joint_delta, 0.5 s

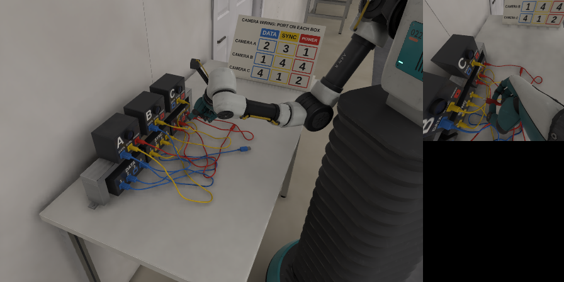R joints 21 2 92 -32 -102 140, 509 -363 141, 62 -17 -77, -64 -68 -36, 2, tips 18 34 106, 19 57 108, 6 45 63, -11 43 56, -22 42 51. Torso joints 452. Base. Camera 734 466 722, -27 -74 -62, -94 33 1

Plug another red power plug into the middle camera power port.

R609529283498544489498t502507498i501494497m500500501r500500500l500500501 B500500500
